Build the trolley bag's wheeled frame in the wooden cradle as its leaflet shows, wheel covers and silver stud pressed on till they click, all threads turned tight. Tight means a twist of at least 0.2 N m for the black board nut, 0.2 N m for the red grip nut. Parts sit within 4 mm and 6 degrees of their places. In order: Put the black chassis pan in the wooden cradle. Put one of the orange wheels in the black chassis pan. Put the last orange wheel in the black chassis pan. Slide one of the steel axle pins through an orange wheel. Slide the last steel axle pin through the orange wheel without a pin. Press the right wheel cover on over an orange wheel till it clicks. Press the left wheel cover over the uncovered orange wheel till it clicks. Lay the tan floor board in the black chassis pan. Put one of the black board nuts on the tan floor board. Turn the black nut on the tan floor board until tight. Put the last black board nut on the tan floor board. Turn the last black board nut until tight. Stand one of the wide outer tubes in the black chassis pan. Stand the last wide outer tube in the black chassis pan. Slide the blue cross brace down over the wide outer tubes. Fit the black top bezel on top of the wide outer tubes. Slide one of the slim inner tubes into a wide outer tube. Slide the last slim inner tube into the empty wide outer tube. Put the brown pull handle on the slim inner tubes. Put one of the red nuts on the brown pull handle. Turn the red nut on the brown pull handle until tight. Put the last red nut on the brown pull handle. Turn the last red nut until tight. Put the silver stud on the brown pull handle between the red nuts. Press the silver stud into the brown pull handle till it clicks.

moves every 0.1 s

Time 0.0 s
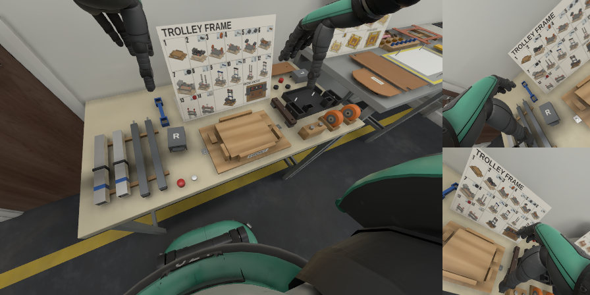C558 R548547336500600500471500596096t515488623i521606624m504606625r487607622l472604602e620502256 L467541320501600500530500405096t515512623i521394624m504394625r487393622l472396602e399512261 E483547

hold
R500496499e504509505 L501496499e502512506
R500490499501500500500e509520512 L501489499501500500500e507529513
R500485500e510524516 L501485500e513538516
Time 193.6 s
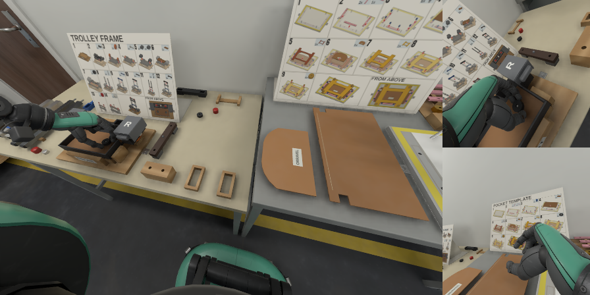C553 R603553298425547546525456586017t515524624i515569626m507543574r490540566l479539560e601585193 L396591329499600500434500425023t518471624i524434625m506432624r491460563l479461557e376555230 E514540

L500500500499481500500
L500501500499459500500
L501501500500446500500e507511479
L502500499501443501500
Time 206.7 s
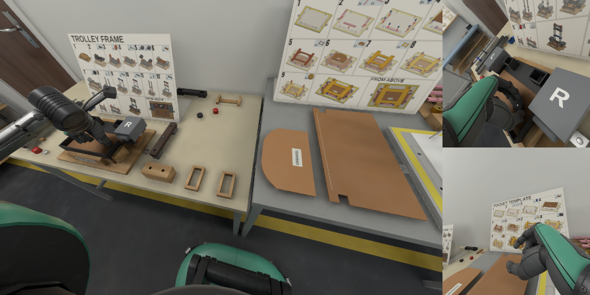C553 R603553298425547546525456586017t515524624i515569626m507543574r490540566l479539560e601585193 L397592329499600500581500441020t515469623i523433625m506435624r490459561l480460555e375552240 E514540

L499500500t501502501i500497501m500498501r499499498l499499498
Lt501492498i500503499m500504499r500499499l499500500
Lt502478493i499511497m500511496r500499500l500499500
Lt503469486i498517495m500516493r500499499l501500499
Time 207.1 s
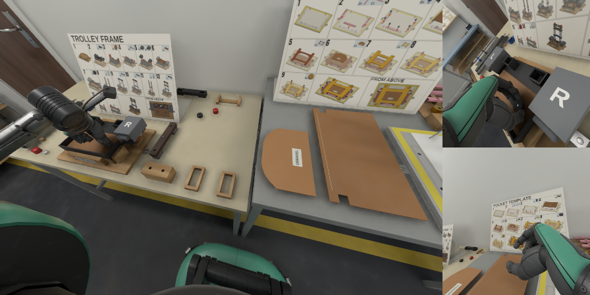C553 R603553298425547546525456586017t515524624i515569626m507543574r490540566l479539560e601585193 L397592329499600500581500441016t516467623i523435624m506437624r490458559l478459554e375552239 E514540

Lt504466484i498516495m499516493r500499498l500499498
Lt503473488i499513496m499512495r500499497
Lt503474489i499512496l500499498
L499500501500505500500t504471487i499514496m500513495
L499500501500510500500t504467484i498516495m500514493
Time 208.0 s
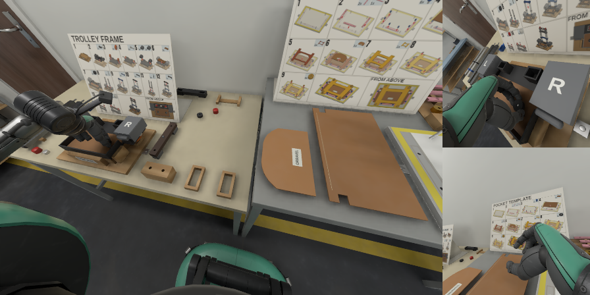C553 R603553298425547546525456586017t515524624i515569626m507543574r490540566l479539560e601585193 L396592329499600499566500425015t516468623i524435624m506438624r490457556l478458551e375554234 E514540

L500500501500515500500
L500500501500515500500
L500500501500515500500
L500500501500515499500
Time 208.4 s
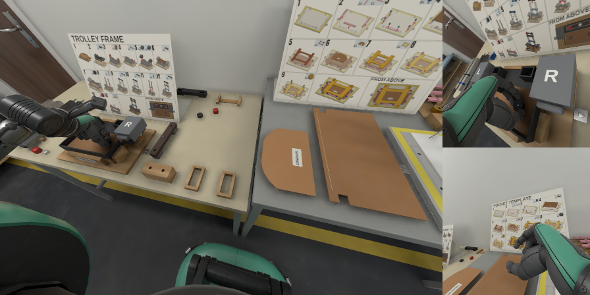C553 R603553298425547546525456586017t515524624i515569626m507543574r490540566l479539560e601585193 L396592329499600499550500413015t516468623i524435624m506438623r490457556l478458551e377557229 E514540

L500500501500516500500t503468484i498515495m500512494
L500500501501516500500
L500500501501515500500e501499492
L500500501500514499500
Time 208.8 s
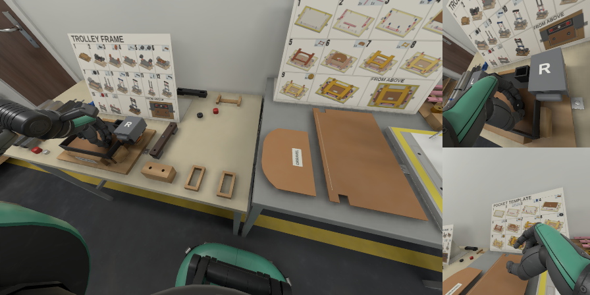C553 R603553298425547546525456586017t515524624i515569626m507543574r490540566l479539560e601585193 L396592329499600500531500405016t516467623i524435624m506438624r490457556l478458551e378558225 E514540

L501500501500510500500
L501500501500505500500
hold
hold
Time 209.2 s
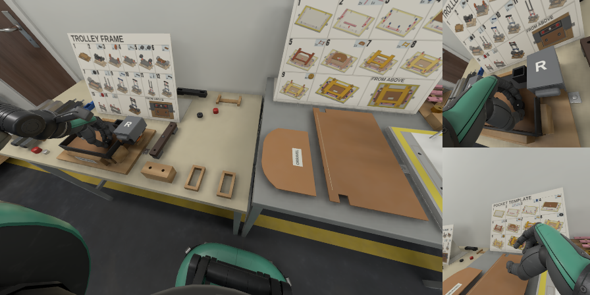C553 R603553298425547546525456586017t515524624i515569626m507543574r490540566l479539560e601585193 L396592329499600500522500402016t516468623i524435624m506438624r490457556l478458551e378557224 E514540

Lt502474489i498512496m499510496
Lt501490497i499505499m500504499
Lt500501500i500499500m501500500
Lt500501500i500499500m501499500
Lt500501500i500498500m500498500
Lt500501499i500497500m500498499
Lt500502499i500496500m500496499
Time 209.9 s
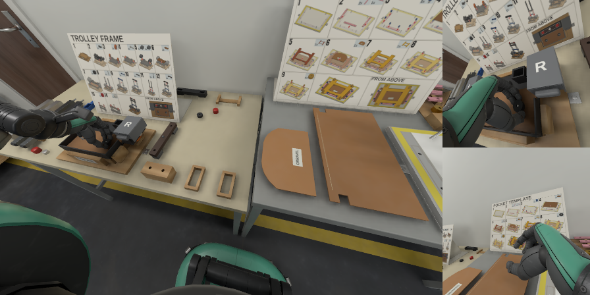C553 R603553298425547546525456586017t515524624i515569626m507543574r490540566l479539560e601585193 L396592329499600500522500402021t516471623i523433624m506435624r490457556l478458551e378557224 E514540

Lt500502500i500496501
L500500500500498500500i501496500m500498500
L500500500500482500500m500500501
L500501500499463500500i501497500
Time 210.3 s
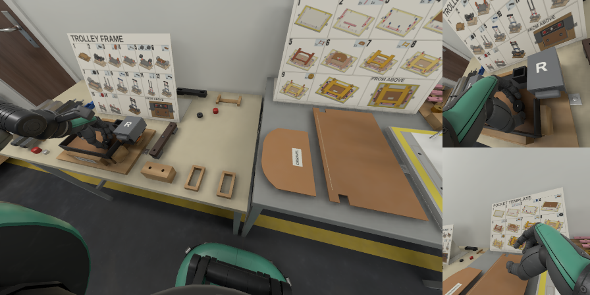C553 R603553298425547546525456586017t515524624i515569626m507543574r490540566l479539560e601585193 L396592329500600500530500405027t516473623i524429624m506432624r490457556l478458551e377557225 E514540

L501501501500451500500m500501500e492485535
L500500501500450501500t499503501i499498501m500497501r500502508l501502507
L499500500500465501500t499502501m500498501r500503510l501503509
L498500500499484501500t500497500i499500501m500501501r500502507l500502506
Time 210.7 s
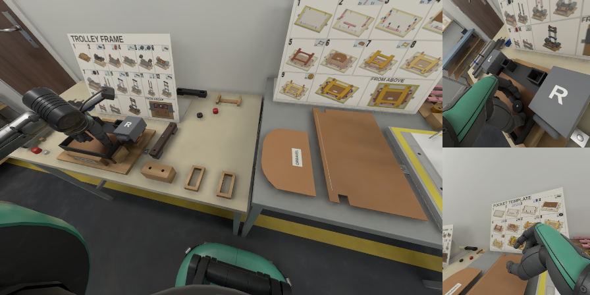C553 R603553298425547546525456586017t515524624i515569626m507543574r490540566l479539560e601585192 L397592329500600500579500439031t515475624i524427625m506431625r490460563l479461557e375552238 E514540

Lt501491498i499504499m500504499r500499499l500500499
Lr500500497
Lt500505501i500502501m500497501r500500502l500500502
L500500500t499504501i501502501m500503501
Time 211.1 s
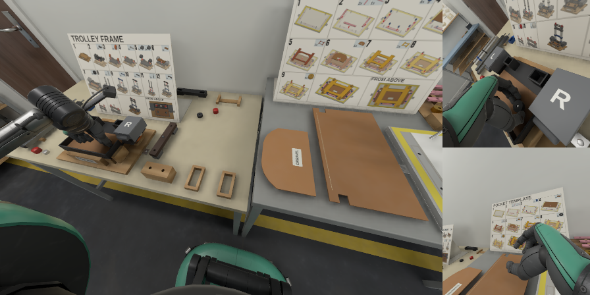C553 R603553298425547546525456586017t515524624i515569626m507543574r490540566l479539560e601585193 L396592329499600500581500441024t516471623i523431625m506434624r490460563l479461557e375551240 E514540

Li501507501m500503501
L500501500500500500500i501505500m500505500
Li500506500m500505500
Lt500496499i499503499m500502499
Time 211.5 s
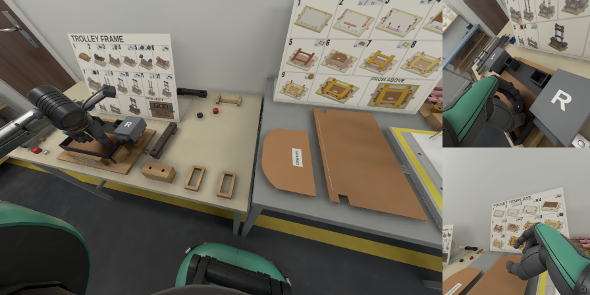C553 R603553298425547546525456586017t515524624i515569626m507543574r490540566l479539560e601585193 L396591329499600500581501442022t515474624i524436626m506438626r490460566l478461560e375551240 E514540

L501501499t501484496i499508497m500506497r500500498l501500498
Lt503472490i498514495m499512494r500500497l501500497
Lt505463484i497519493m499518491
Lt504465484i497519493r500500497l501500497
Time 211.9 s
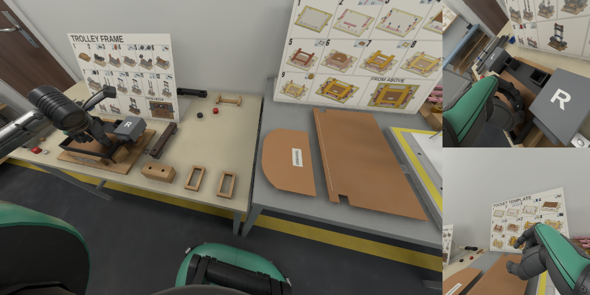C553 R603553298425547546525456586017t515524624i515569626m507543574r490540566l479539560e601585193 L396592329499600500581501441016t515469623i524438625m506439625r490460563l479461557e375551240 E514540

Lt504465484i496520492m499519491r500500497
L500500500500503500500t504467485i496519493m498518492r500500497l500500498
L501501500500508500500t504469486i496518493m498517492r500500497l500500498
L501501499500512499500t504472488i497516494m500514493l500500498
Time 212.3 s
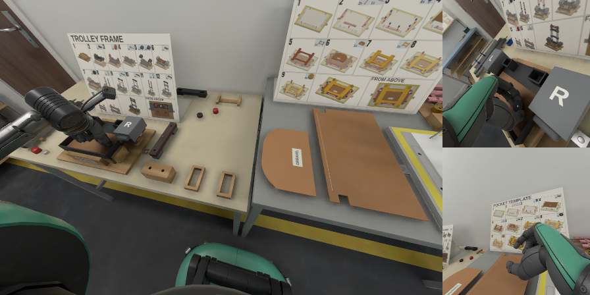C553 R603553298425547546525456586017t515524624i515569626m507543574r490540566l479539560e601585193 L397592329499600500577501436015t515469623i523438625m504440625r491460560l479461554e375552238 E514540

L500501499500514499500t503474490m502512494r500499497l500499498
L500501499500515500500t501476491i498515495l500499498
L501501500500516500500t500477491m500511495
L501501500500516500500t499478492i499514495m500510495r499499499l500499499
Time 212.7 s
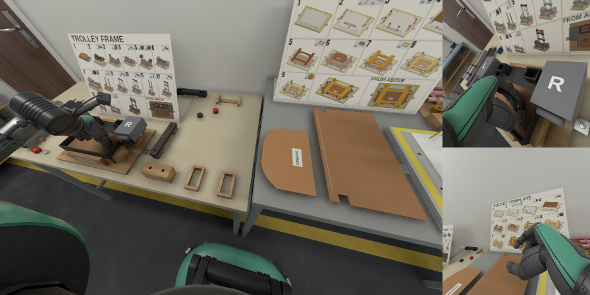C553 R603553298425547546525456586017t515524624i515569626m507543574r490540566l479539560e601585193 L396592329499600500562501422016t517469624i523437625m505440625r491459557l479460552e376555233 E514540

L501501499500515499500
L501501499500515500500r499499499l500499499
L500501500500515500500r500499499l500499499
L500501500500515500500m500511495r500498499e501500490
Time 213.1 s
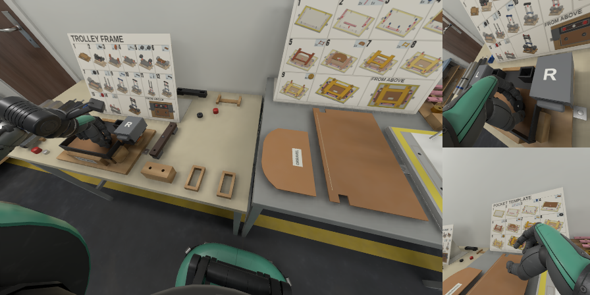C553 R603553298425547546525456586017t515524624i515569626m507543574r490540566l479539560e601585193 L396592329499600500545501411016t516470624i525438625m506440625r490458556l478458551e377557228 E514540

L500501500499515499500t499477491
L500501500499515500500
L500501500500515500500t499476491
L500501499500513500500t500475491m500512495
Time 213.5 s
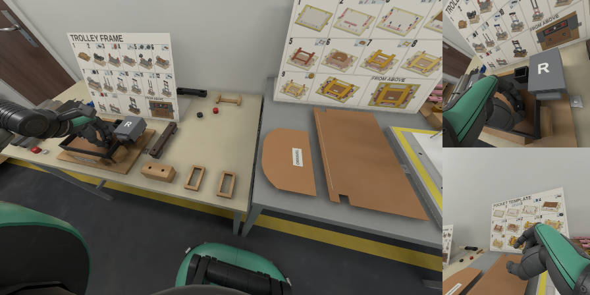C553 R603553298425547546525456586017t515524624i515569626m507543574r490540566l479539560e601585193 L396591329499600500526500403015t516469624i525438625m506440625r490457556l478458551e377557225 E514540

hold
L500501500500503499500i497514495
hold
hold
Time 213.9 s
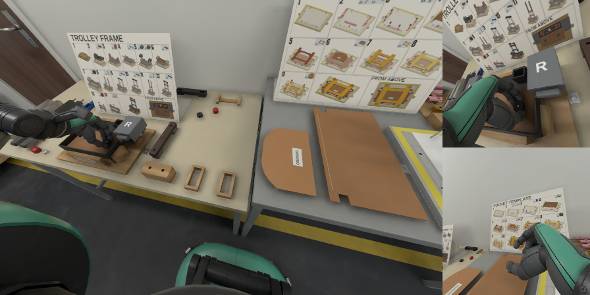C553 R603553298425547546525456586017t515524624i515569626m507543574r490540566l479539560e601585193 L396591329500600500522500402017t516470624i524437625m506439625r490457556l478458551e378558224 E514540

Lt499481493i498511496m500509496
Lt499492498i499504499m500504499
Lt500501500i500499500m500499500
Lt500501500i500499500m500499500
Lt500501500i500498500m500498500
Lt500502500i500498500m500498500
Lt500505500i500495500m500494500r500501501l500500501
Lt499506500i500493500m500491500r500502504l500502504
Lt499506500i499493500m501491500r500501503l500501503
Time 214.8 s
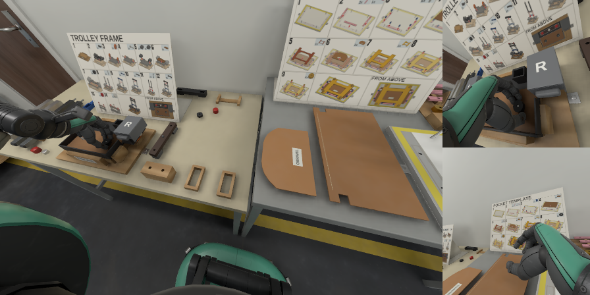C553 R603553298425547546525456586017t515524624i515569626m507543574r490540566l479539560e601585193 L396591329500600500521500402027t516475624i524432625m506433625r490458557l478459552e378558224 E514540

L500500500t499505501i499494501r500502506l501502505
L500500500500497500500t499503501m501496501r500500504l501500503
L500501500499481500500t499500500r500501506l501501505
L500501500499463501500t500491498i500503499m500504499r500500503l501500502
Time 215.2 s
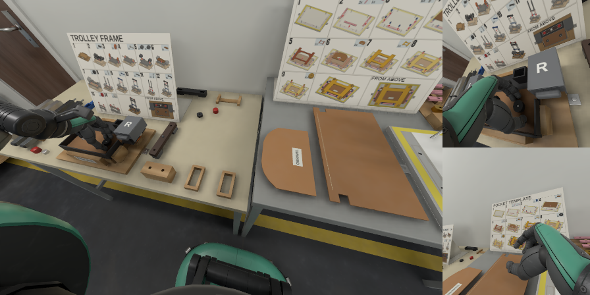C553 R603553298425547546525456586017t515524624i515569626m507543574r490540566l479539560e601585193 L397591329500600500530500405037t515479624i523428625m507426625r490459564l479460557e377557225 E514540

L500502500499451501500t501483497i500507499m499508498r500500499l500500499e492485535
L500501501500449501500t502478494i499510498m499511497r500500497l500500497
L499500500500464501500t502484496r500500497
L498500501t501509502i500496501m500496502r500500502l500500502
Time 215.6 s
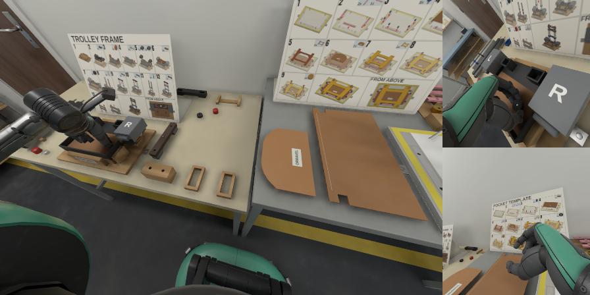C553 R603553298425547546525456586017t515524624i515569626m507543574r490540566l479539560e601585193 L397592329500600500579500439018t514468622i523434624m506434623r490459562l479461556e375552238 E514540

Lt502512502i501495501r500500502
Lt502512502i501494502m500495502r500500502l500500502
Lt501509501i501496501m500498500r500500502l500500501
Lt500496500i500503500m500505500l501500501
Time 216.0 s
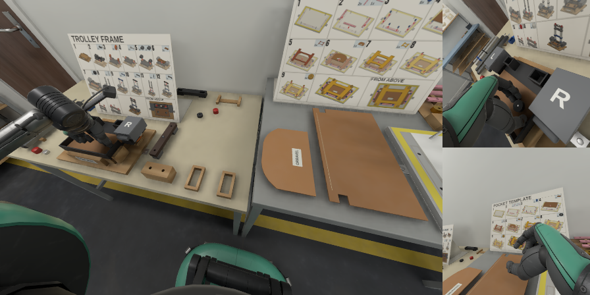C553 R603553298425547546525456586017t515524624i515569626m507543574r490540566l479539560e601585193 L397592329500600500581500441035t516480625i524430625m506429625r490459565l478461559e375552240 E514540

Lt499489500i500505500m500511500
Lt499487500m500507500
Lt500494500i500505500m500501500
Lt500497499i500505500m500499499
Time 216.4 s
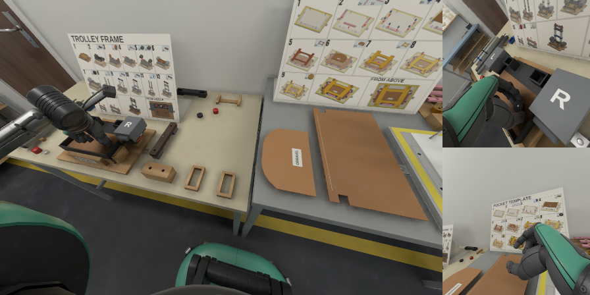C553 R603553298425547546525456586017t515524624i515569626m507543574r490540566l479539560e601585193 L397591329500600500581500441021t515471625i524435626m506435626r490459566l479461559e375552240 E514540

Lt501489497i499505499m500507498r500500499
Lt502478492i498509496m500513495r500500497l500500497
Lt503469487i497514494m499517493
Lr500500497
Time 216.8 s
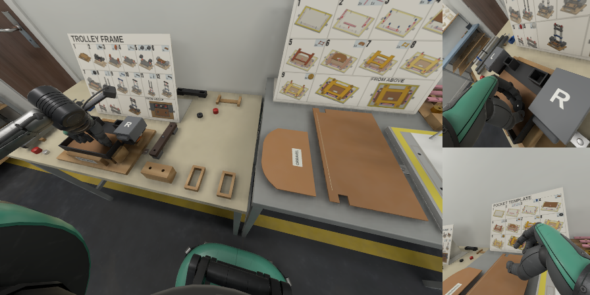C553 R603553298425547546525456586017t515524624i515569626m507543574r490540566l479539560e601585193 L397592329500600500581500441016t515468624i523437625m506437625r490459563l479460557e375552240 E514540

Lt503469487i498514495r500500497l501500498
L500501500500502500500i498515495m500516493l501499498
L500501500500507500500t503470487r500500497l500499498
L500501500501512500500t503472488i498514495m500515493l500500498
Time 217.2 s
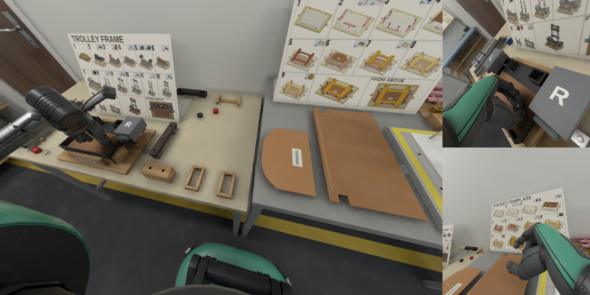C553 R603553298425547546525456586017t515524624i515569626m507543574r490540566l479539560e601585193 L397592329499600499577500437016t516468624i524437625m506437625r490459560l479460554e375552239 E514540

L500501500501515500500t502473489i498513496r500499497l500500498
L500501500500516500500
L500501500500516500500t499474490i498513496m500514494r500499498l500499498e502504486
L500501500500515500500t498475490m500513495r499499498
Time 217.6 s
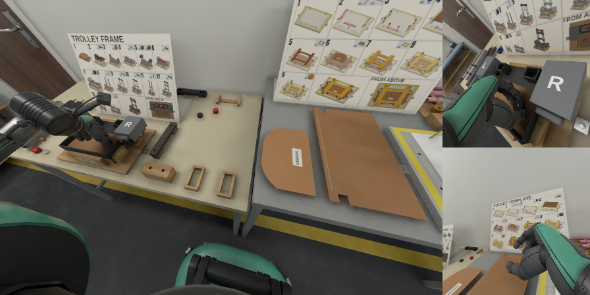C553 R603553298425547546525456586017t515524624i515569626m507543574r490540566l479539560e601585193 L396592329499600500562501422016t518468624i523436625m506438625r490458557l479459552e376555233 E514540

L500501500500515500500t497475490
L500501500500515499500i498513496r500499499l500499499
L500501500500516499500t496476491i499512496m500512495r500499499
L501501500500516500500
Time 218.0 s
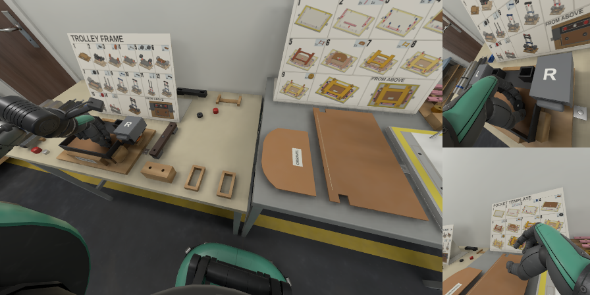C553 R603553298425547546525456586017t515524624i515569626m507543574r490540566l479539560e601585193 L396592329499600500545500411016t518468624i524436625m506438625r490457556l478458551e377557228 E514540

L501501500500516500500
L501501500500516500500t495477491
L500501500500515499500t494477491i498511496m500511495
L500501500500513499500
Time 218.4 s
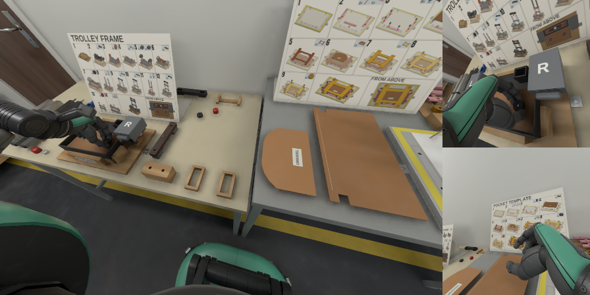C553 R603553298425547546525456586017t515524624i515569626m507543574r490540566l479539560e601585193 L396592329500600500527500404016t518468624i524436625m506438625r490457556l478458551e378558225 E514540

Lt494476491
Lt494475490i498512496m500512495
Lt494474490
Lt493474490
Lt496479493i499510497m499510496
Lt497492498i500504499m500504499
Lt500501500i500499500m500499500
L501501500t500501500i500499500
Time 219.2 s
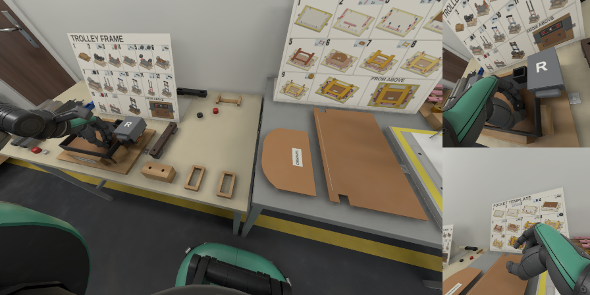C553 R603553298425547546525456586017t515524624i515569626m507543574r490540566l479539560e601585193 L396592329500600500523500403018t519470625i524435625m506437625r490457556l478458551e378558224 E514540

Lt500502500i500498500m500498500
Lt499502500i500498500m500498500
Lt499506500i500495500m501494500r500500501l500500501
Lt497507500i500494500m501493500r500501504l500502504
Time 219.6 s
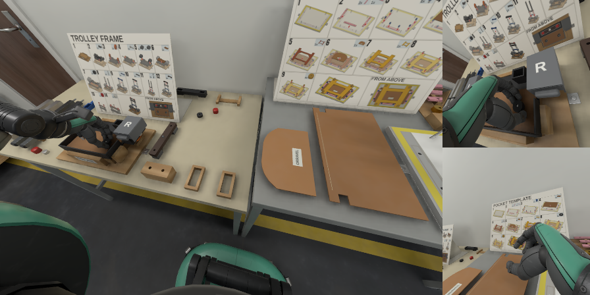C553 R603553298425547546525456586017t515524624i515569626m507543574r490540566l479539560e601585193 L396592329500600500522500403026t518473624i524432625m506433625r490457556l478458551e378558224 E514540

Lt496507500i500494500r500503505l500501503
Lt496505500i500495500m500496500r500502506l500501504
L499501500500498500500r500500504l500500503
L500501500500482500500t498501500m500499500r500500505l501502505e497495507
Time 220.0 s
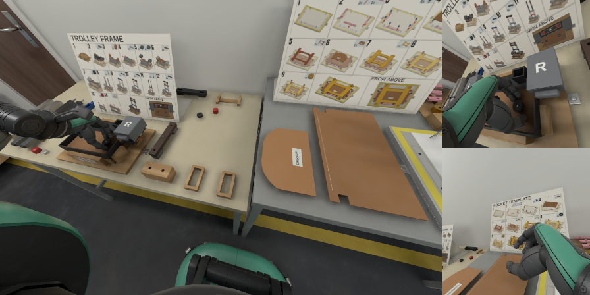C553 R603553298425547546525456586017t515524624i515569626m507543574r490540566l479539560e601585193 L396592329500600500525500403036t515478624i524426625m507428625r490459563l478460556e378558224 E514540

L500501500500463501500t500497500i500500501
L501501500500451501500t501488498i499505500m499505499r500500501l501501501
L500501500500450501500t503479495i499509499m499509498r500500497l501499498e492480543
L499501500500465501500t503478494i499511498m499511497
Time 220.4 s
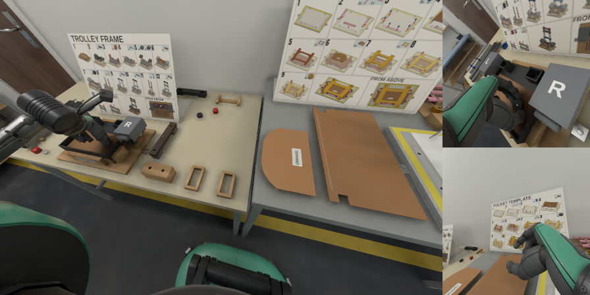C553 R603553298425547546525456586017t515524624i515569626m507543574r490540566l479539560e601585193 L397592329500600500577500436019t515467622i523432625m506434624r490460564l479461557e375554235 E514540

L498500500500484501500t500509502i501499501m500497502r500500502l500500502
Lt501512502r500500502l500500502
L499500501499499500500t501513502i500496501m501494502r500500502l500500502
Lt501509501i500497500m501498500
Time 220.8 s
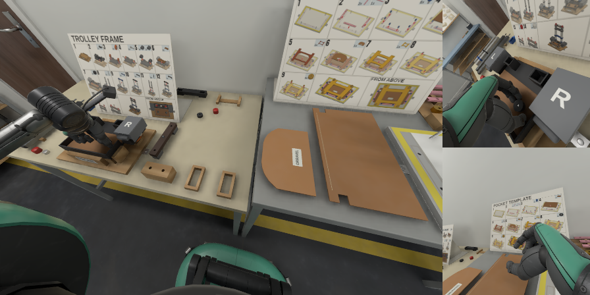C553 R603553298425547546525456586017t515524624i515569626m507543574r490540566l479539560e601585193 L397592329499600500581501442032t515478625i524431626m506430626r490460566l479461559e375551239 E514540

Li500497500
L500501500t500494500i500505500m500505500
Lt500488500i500509500m500510500
Lt500491498i500503499m499503499
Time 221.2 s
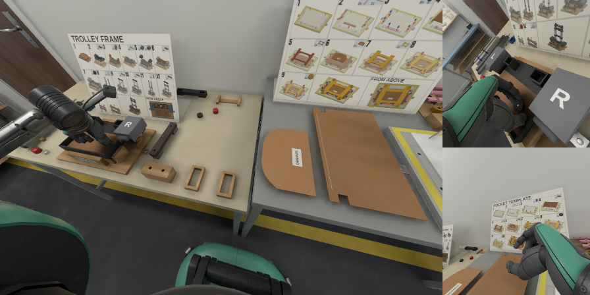C553 R603553298425547546525456586017t515524624i515569626m507543574r490540566l479539560e601585193 L397591329499600500581500442023t515473625i524435626m507436626r490460566l479461559e375551240 E514540

Lt502476493i498510497m499509496r500500498l500500498
Lt504467485i497516494m499515492r500500497
Lt505465483i497519493m499517492r500500497l501500497
Lt505468485i498518494m499515493r500500497
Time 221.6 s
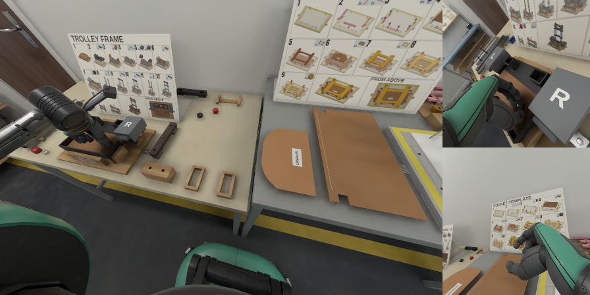C553 R603553298425547546525456586017t515524624i515569626m507543574r490540566l479539560e601585193 L397592329499600500581501442016t514467623i523436625m505438624r490460563l479460557e375551240 E514540

Lt504475490i499514495m500512495r500500497l501499498
L499500500500502500500m501511496r500500497l500500498
L500500501500508499500t504477491i498513496m501510496r500500497l500500498
L500500501500513499500t503476491l500500498
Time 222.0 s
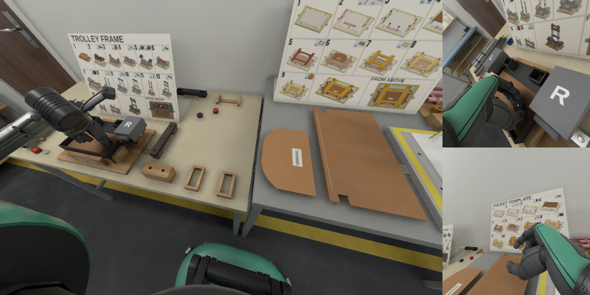C553 R603553298425547546525456586017t515524624i515569626m507543574r490540566l479539560e601585193 L397592329500600500577500436016t515468623i524436625m506438624r490460559l479460554e375552238 E514540

L500501501500515500500t503473489i497515495m499512495r500499497l500499498
L500501501500515500500t503470487i497516494m499513494l500499498
L501501501500515500500t502469486i498517494l500499498
L501501501500516500500m500511495r499499499
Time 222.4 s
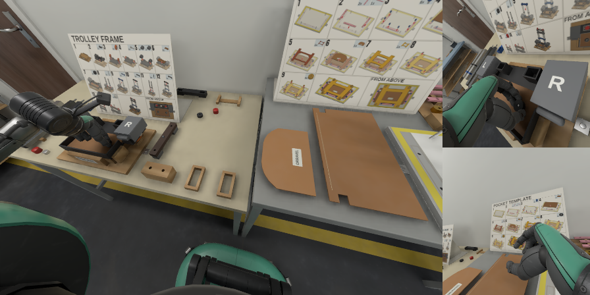C553 R603553298425547546525456586017t515524624i515569626m507543574r490540566l479539560e601585193 L396592329499600500563500422015t518468623i523436625m506440624r490459557l478459552e376555233 E514540

L501501501500516500500t500470486l500499499
L501501501500516499500t499470487m500509496r500498499
L502501501500516499500
L502501501500516500500t496471487
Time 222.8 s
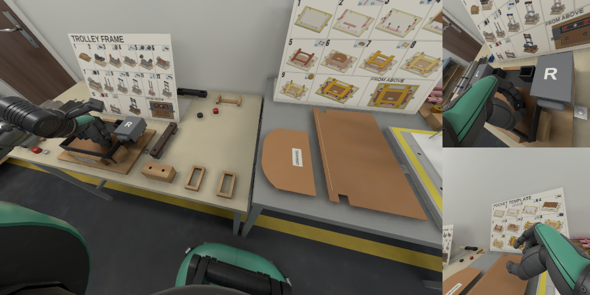C553 R603553298425547546525456586017t515524624i515569626m507543574r490540566l479539560e601585193 L396592329500600500545500411014t521468623i524436625m505441624r490457556l478458551e377557228 E514540

L502501501500516500500e501499492
L502501502500516499500t494473488i497516494m500508496
L502501502500516499500t493473489i498516495
L502501501500513500500m501507497
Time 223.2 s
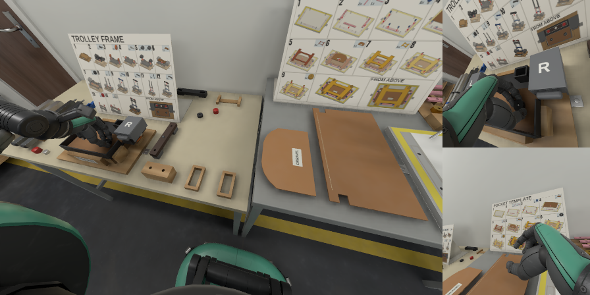C553 R603553298425547546525456586017t515524624i515569626m507543574r490540566l479539560e601585193 L396592329500600500526500404013t521467623i524436625m505441623r490457556l478458551e378558225 E514540

L502500501500508500500t492473488
Lt491474489i497515495m501506497
Lt490475489i497514495
hold
